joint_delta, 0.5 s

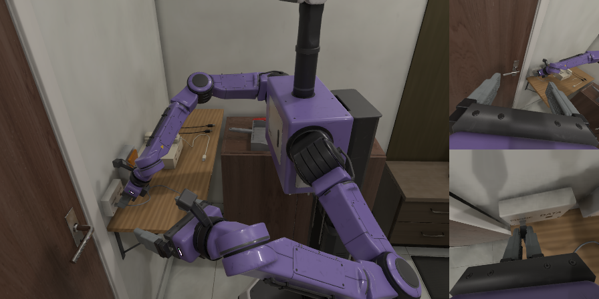R joints 98 2 57 70 51 66 73, 653 -1 82, 58 -9 -81, -15 -99 0, 14. L joints 142 120 69 115 105 79 -61, 432 420 391, 70 -66 -28, -68 -74 4, 94. Torso joints 816. Base. Camera 324 887 839, -3 -84 -54, -100 6 -4

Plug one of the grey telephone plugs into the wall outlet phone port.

R493496502481505494489487 L500498498499501499500500 B500500500
